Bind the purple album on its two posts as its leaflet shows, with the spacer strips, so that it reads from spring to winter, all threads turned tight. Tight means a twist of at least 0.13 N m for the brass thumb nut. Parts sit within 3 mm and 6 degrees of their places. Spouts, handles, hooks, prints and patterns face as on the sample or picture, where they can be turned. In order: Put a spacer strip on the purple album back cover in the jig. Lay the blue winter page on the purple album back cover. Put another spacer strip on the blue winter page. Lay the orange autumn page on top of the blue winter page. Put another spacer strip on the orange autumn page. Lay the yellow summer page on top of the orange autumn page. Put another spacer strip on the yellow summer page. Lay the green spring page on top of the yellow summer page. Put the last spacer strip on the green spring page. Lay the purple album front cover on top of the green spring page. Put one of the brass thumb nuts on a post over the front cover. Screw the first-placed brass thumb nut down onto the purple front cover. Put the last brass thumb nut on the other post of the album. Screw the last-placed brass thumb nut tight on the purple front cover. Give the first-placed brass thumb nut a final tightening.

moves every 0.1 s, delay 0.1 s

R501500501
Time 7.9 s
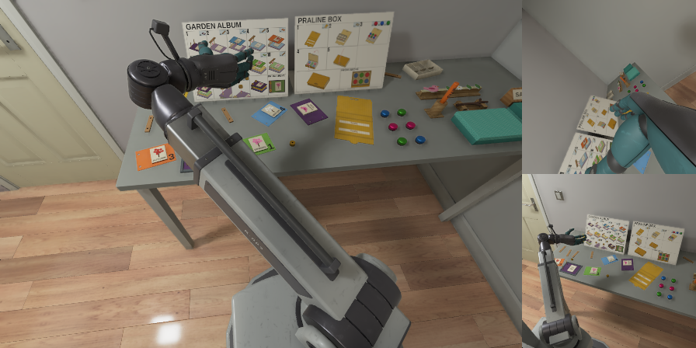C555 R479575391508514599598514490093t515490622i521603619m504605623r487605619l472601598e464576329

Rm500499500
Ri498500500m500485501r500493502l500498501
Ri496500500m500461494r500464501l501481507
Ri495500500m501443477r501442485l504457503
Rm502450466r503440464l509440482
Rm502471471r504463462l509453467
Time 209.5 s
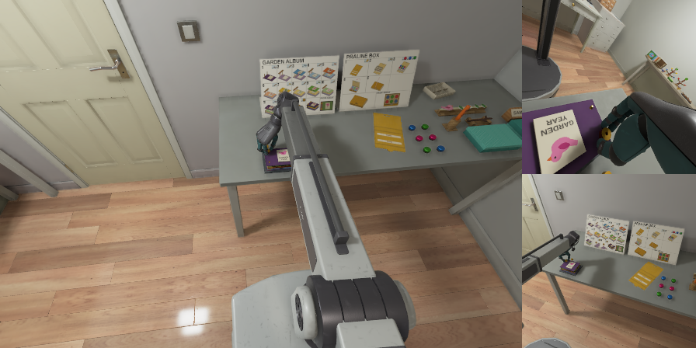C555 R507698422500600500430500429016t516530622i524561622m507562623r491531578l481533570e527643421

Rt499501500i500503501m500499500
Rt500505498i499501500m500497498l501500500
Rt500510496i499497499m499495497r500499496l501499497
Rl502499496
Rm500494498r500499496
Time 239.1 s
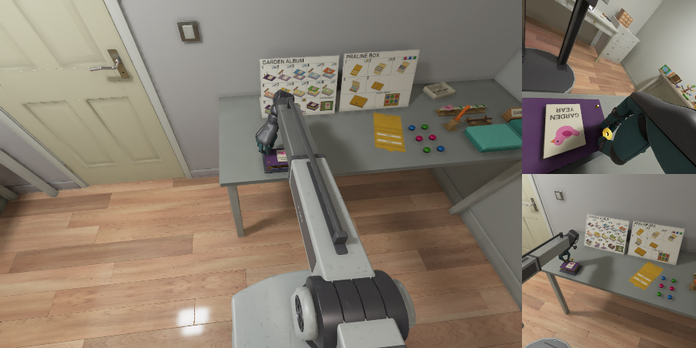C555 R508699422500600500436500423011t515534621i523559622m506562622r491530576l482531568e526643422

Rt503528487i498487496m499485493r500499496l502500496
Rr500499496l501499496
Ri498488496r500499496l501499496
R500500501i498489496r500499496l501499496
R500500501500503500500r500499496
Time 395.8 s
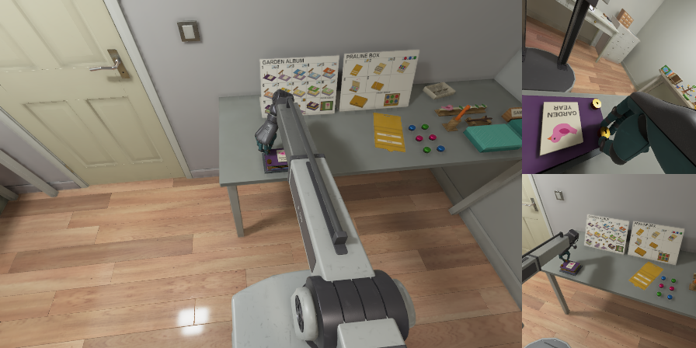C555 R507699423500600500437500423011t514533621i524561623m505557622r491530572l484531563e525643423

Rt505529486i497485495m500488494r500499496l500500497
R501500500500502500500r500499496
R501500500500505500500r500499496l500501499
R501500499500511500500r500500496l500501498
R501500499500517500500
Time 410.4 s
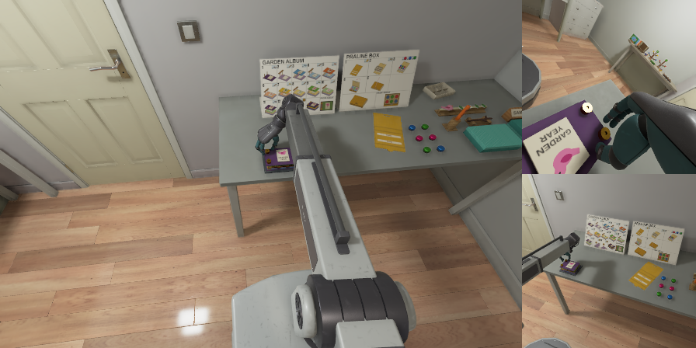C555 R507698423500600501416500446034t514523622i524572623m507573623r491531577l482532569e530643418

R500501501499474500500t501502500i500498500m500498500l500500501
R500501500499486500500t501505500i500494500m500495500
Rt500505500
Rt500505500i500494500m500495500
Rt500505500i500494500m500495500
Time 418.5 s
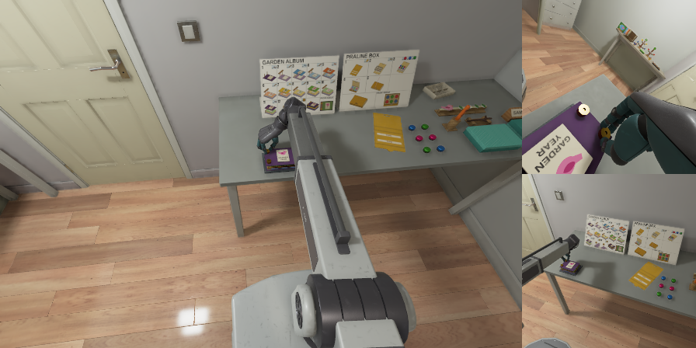C555 R507699423500600500402500480010t511534621i525559622m506560623r492528565l483531557e535643408

R500500501500521500500t511532482i496483493m499481490
R500500502501520500500t512532483i496483494
R500500502501513500500t514532483
Rt510530483i495485494m503485492
hold
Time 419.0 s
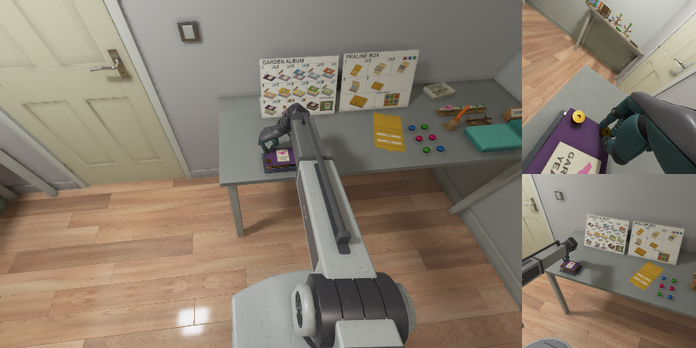C555 R507699423500600500400500506006t510537620i526558622m504556621r492528565l483531557e537643401

hold
R500500499500500500500t507533483i494476491m497483492
hold
R500499498500498500500t504518493i497488497m499492497r500500499
R500499498500496500500t502499500i501500500m503503500r500500501
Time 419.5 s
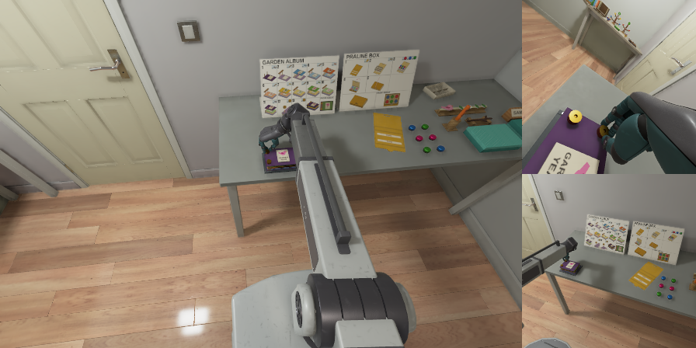C555 R507699423500600501400500506006t511536621i525562623m506553621r492528565l483531557e537643401

R500500498499495500500i501500500m503504500r499500500
R500500497499494500500t501499499i500501500r500500499
R500500497500494500500m501504501r500500499
R500500497500495500500t500499500i500501500
R500501498499496500500t500495500i500504499m502509501r500500501
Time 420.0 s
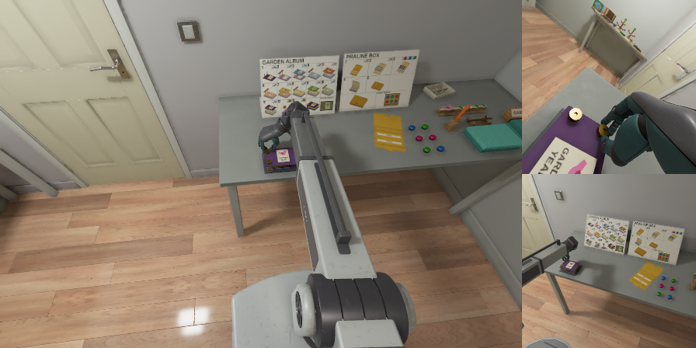C555 R507698423500600501400500498010t513535620i525565623m508555620r492528565l483531557e537642403

R500501498499497500500t501489501i500509499m502518502r500500503l499501504
Rt502485502i499510500m501522503r499502506l500500508
Rt502490502i499506501m498517502r499502508l500500510
R500499500500499500500t501497502i499501501m497503501l500500506
Rt501501501i499498500m498497500r500501504l499501504
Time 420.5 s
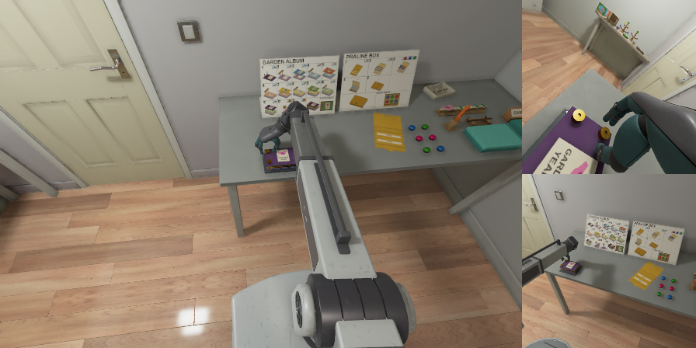C555 R507698423500600500400500496040t515521622i525574623m507577623r491530574l482531566e536643404

Rm499495500r500501503l500501502
R500500501500493500500r500501503l500501502
R500500501500480500500l500501503
R500500502500466499500
R500501501500454499500l500500502
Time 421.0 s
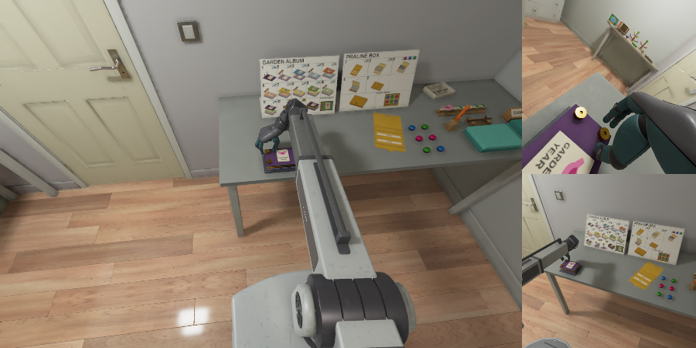C555 R507698423500600501405500470035t515523622i524572623m506572623r491531578l482533570e534643410

R500501501499452500500
R501501501499461500500
R501500501499475500500t500504500i500496500m500496500
R501500500500488499500t500506500i500495500m500495500
R500501500i500495500m500495500
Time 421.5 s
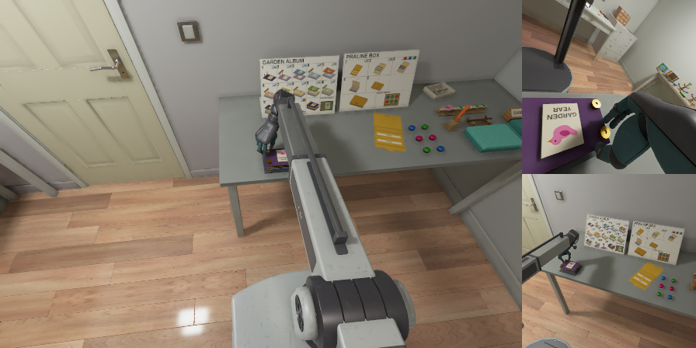C555 R507698423500600501436500423029t515526622i524569623m506569623r491531578l482532570e525643423

Rt500505500i500495500m500495500
Rt500505500i500495500m500495500
Rt500505500i500495500m500495500
Rt500505500i500494499m500495500
Rt500505500i500499500m500495500
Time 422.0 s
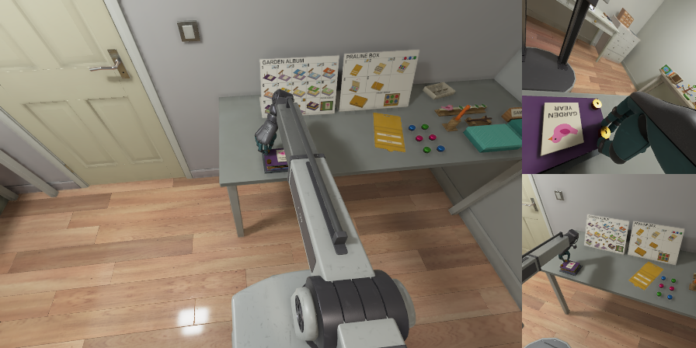C555 R507699423500600501437501423015t515532623i524563623m506561623r491531578l482532570e525643423

Rt500502499i500499500m500499500
Rt501514494i498492498m500494497r500499498l501500499
Rt503527487i497485496m499487493r500499496l501499496
Rl502499496
Rt503523489r500499496l502499496
Rt504523490m500489495r500499496l502500496
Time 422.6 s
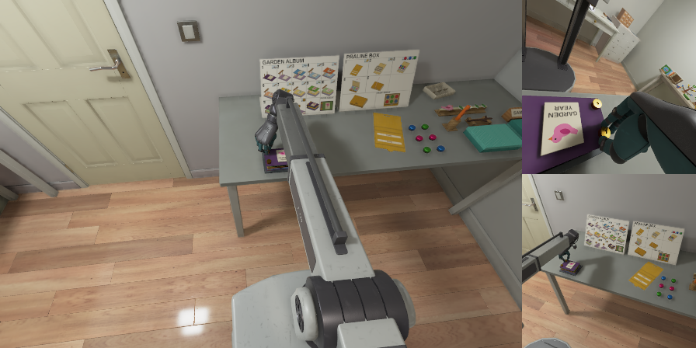C555 R507699423500600501437501423012t514534621i523562623m506560622r492530575l483531566e525643423

Rr500499496l501499496
Rr500499496l501499496
R501500500500501500500r500499496l500499496
R501501500500504501500
R501501500500510501500r500499496l500500498
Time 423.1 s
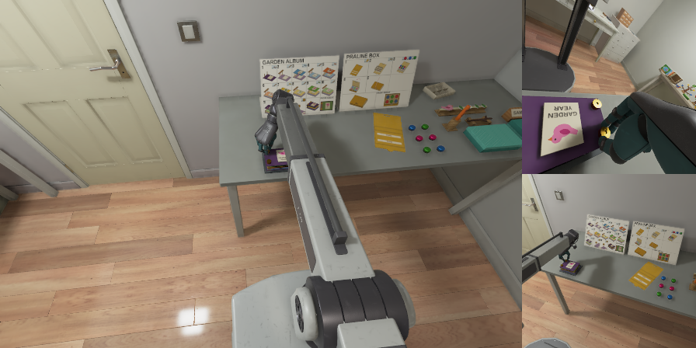C555 R507699423500600501435500424012t514534622i523561623m507560622r492529569l484530559e526643422

R501501501500519500500t505525488i498486496m499488494r500499496
R501501501500526500500t506528486i498484495m499486493r500500496l500501499
R501501500500528501500t508531484i497483495m499484492l500501499
R500501500500528501500t509532483i497482494m498482491r500500497
R500501500500529500500t511532483r500500497
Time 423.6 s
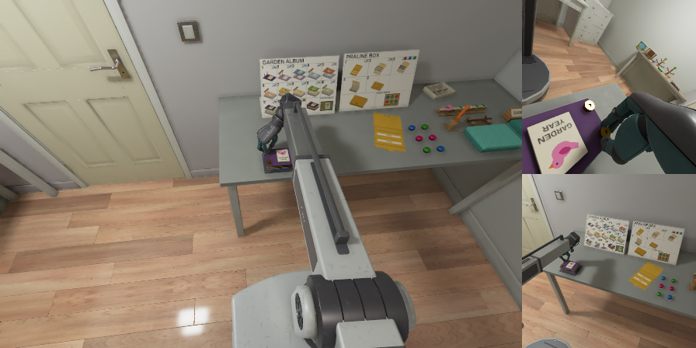C555 R507699423500600500408500462007t509536621i525559622m503557621r492528565l483531557e533643414

R500500501500529500500m499485492
R500500500500528501500t514531483m503491495r500501498
R500500500501522501500t514528484i493480492m503496498
R500501500501512500500
Rt509526485i493482494m501490494
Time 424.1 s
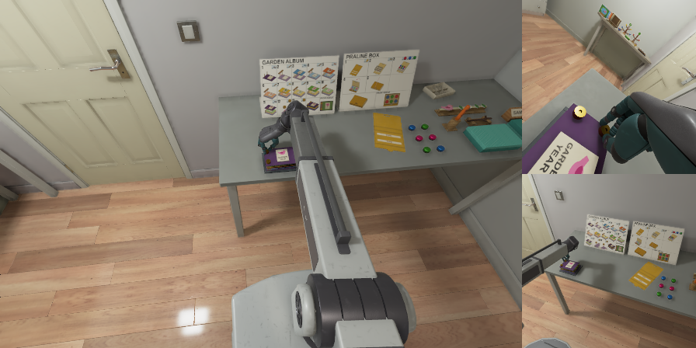C555 R507699423500600500400500497005t511539620i524564623m505555620r492529564l483531556e536643404

R499501499500500500500
Rt508528485i498479494m500492496
hold
hold
R499500498
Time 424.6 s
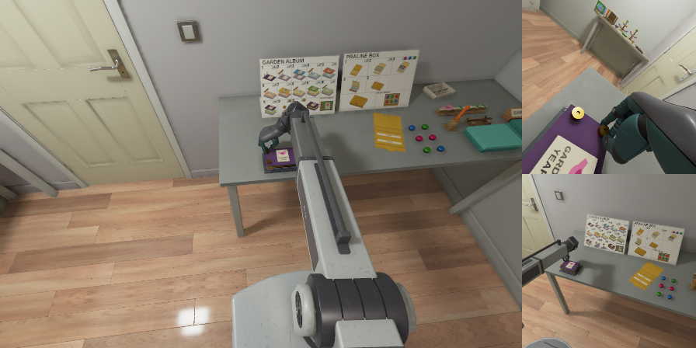C555 R507699423500600500400500497004t509538620i525562623m505552619r492529564l483531556e537643404

Rt510529484i496482495m501495498
Rt506518492i497489498m500497499
R499499497500497500500t501503499i499498500m500499500r500500499
R500499496500496500500t500499500i500501500m500500499r500499500
R500499497500496500500m500501499r499500500
R500499498500496500500t501500499i500501500r500501500
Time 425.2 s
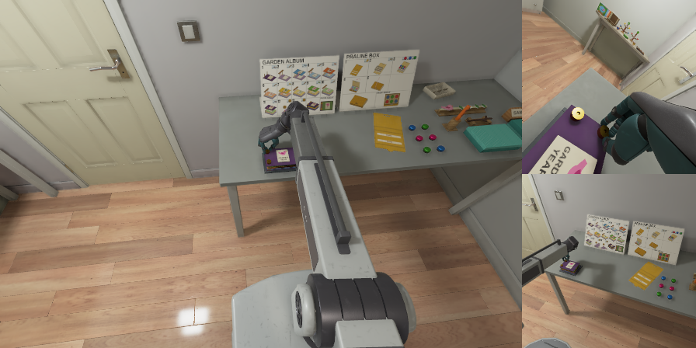C555 R507699423499600501400500495008t509536620i526564623m505554619r492528565l483531557e537643404

R500499498500496500500t501500500i500501500m500501500r500501500
Rt501497500i500504500m500504501r500500499
R500499498499498500500t503491501i499507500m500513503r500500504l500500502
Rt505486501i499508499m501521503r500499506l500500509
R499500499t505490502i499505500m501522503r499502510l500500506
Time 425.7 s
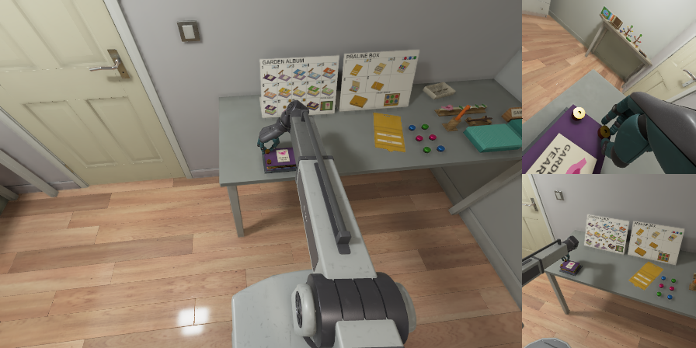C555 R507698422499600500400499491026t512527621i525570623m505566622r492529569l483531560e536643405

Ri499502500m502511501r499502507l499501509
R500500501t501500500m501500500r499502505
Rm501495500r500501503l500501506
R501497501t500497500i500503500m500499500l500501502
R501490500t500493500i500506500m500505500l500501502
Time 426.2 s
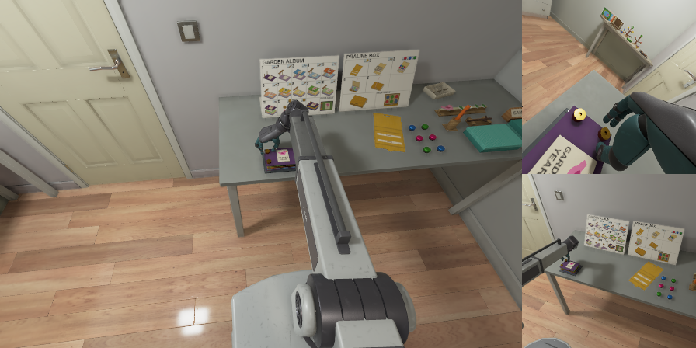C555 R507698422499600500400499491036t515523622i524573623m506574622r492531578l482532569e536642405

R501481498501501500500t500490500i500509500m500509500
R501471493503506500500t500489500i500510500m500510500
R503463487506514502500t500489500i500511499m500510500
R505458480509522504500t500492500m500508500
R506455475510526505500i500505500
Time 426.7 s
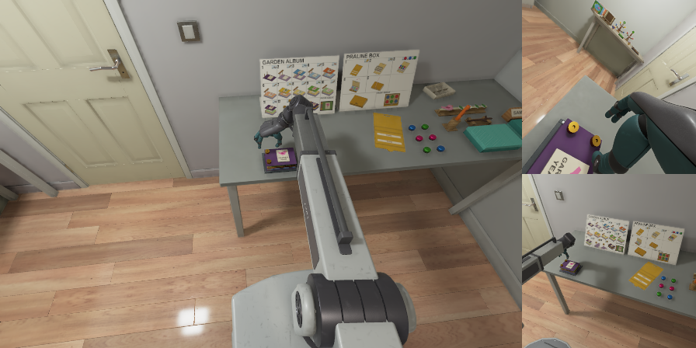C555 R508680416497599510401496514067t515507622i524589622m506589623r492531578l482532570e538629391

R506456474510528506500
R505461477509525506500
R504469483508519505500
R503480489505513504500
R502491495
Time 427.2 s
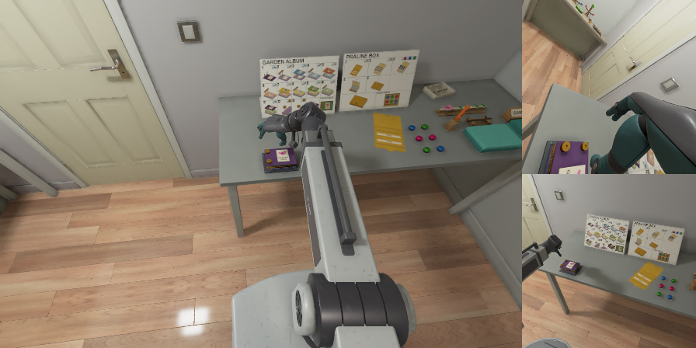C555 R510664408495597524412485544069t515506622i524590623m506590623r492531578l482532570e540617363

R501498499501502501500
hold
hold
hold
hold
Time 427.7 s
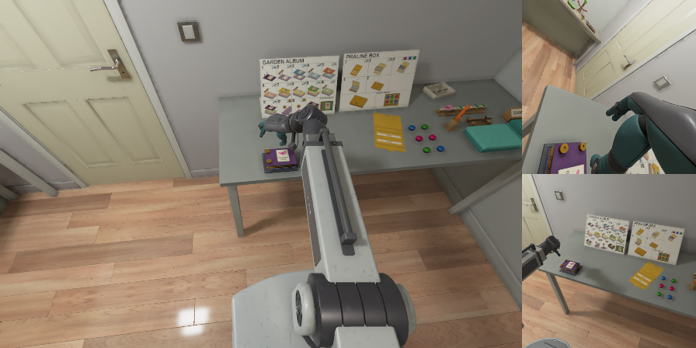C555 R510663407495597525413483546069t515506622i524590623m506590623r492531578l482532570e540617361

hold
hold
hold
hold
hold
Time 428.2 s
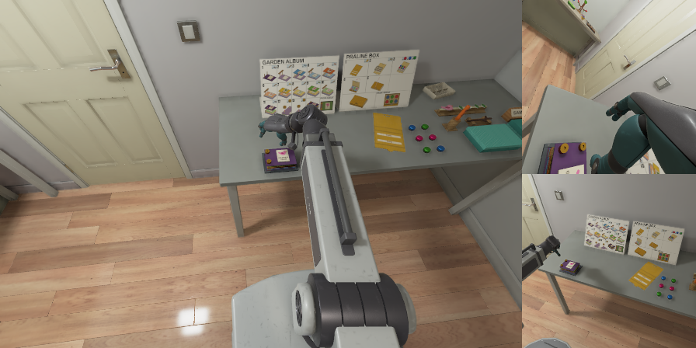C555 R510663407495597525413483546069t515506622i524590623m506590623r492531578l482532570e540617361

done
